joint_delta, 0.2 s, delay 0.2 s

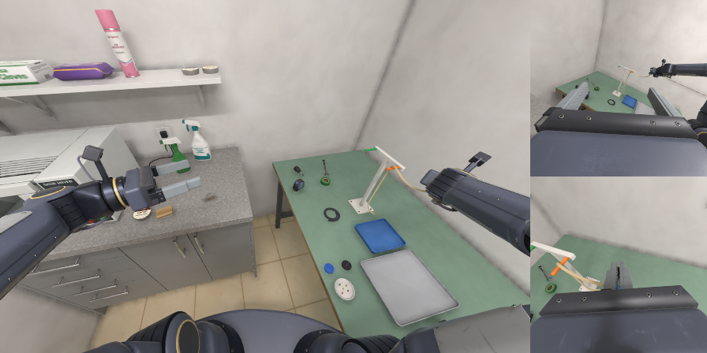R joints -9 6 -33 103 91 -28 87, 489 -542 1205, 56 -65 -51, -75 -66 1, 4. L joints 23 -20 -6 120 70 76 84, 359 207 1331, 60 -80 -7, -77 -60 23, 110. Torso joints 585. Base. Camera 54 5 1605, 74 5 -67, 7 -100 0

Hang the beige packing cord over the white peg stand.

R587607499558216575846496
